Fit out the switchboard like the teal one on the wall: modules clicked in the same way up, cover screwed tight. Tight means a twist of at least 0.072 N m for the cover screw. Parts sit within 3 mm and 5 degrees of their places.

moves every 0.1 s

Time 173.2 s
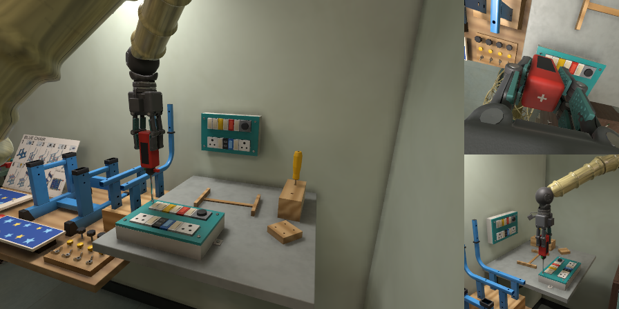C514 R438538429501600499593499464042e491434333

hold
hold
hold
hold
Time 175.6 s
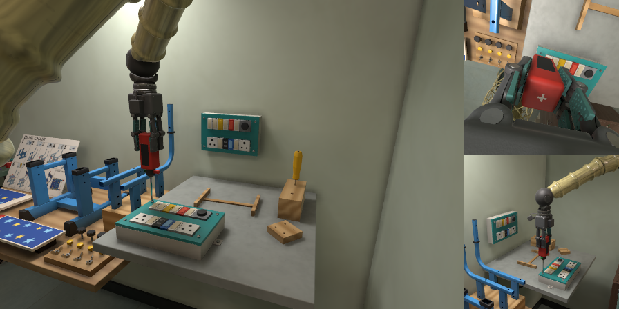C514 R438539429501600499594499465042e491434333

R500508499500501500500
hold
hold
hold
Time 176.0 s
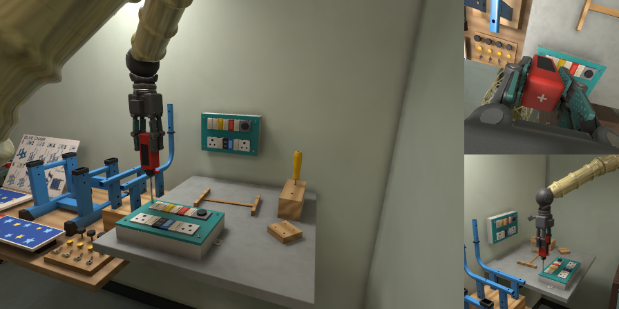C514 R438539429501600500594499466042e492434333

hold
hold
R500504500500500500500
R500500500500499500500e504503500
R500496500e504502499
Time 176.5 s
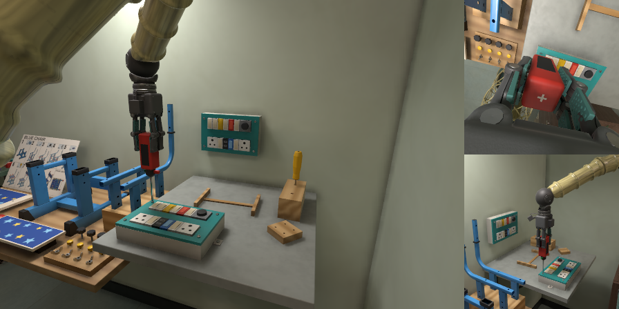C514 R438539429501600500594499466042e492435333

R501490500e501499496
R506480500500500500500
R515475501
R534482503
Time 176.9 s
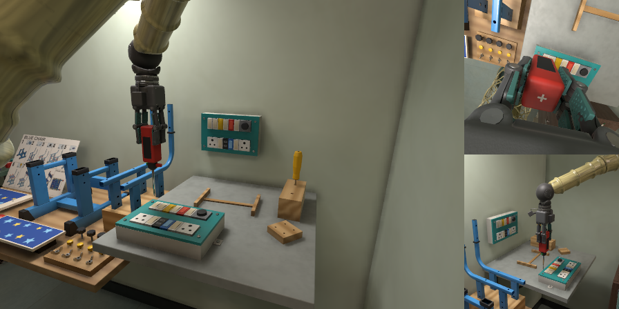C514 R441532430501600500594499467042e494434329

R551494504500501500500e522512485
R560499505e526517485
R562500505e524517486
R560499505500501499500e521515487
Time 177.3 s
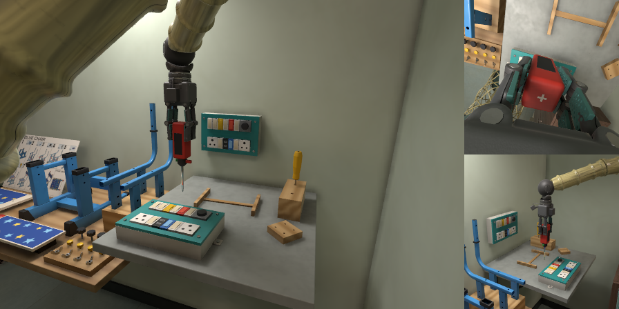C514 R465531432500600499594500466042e504441323

R559499505e519515489
R560499505
R561500505500501500500
R560499505e515515494
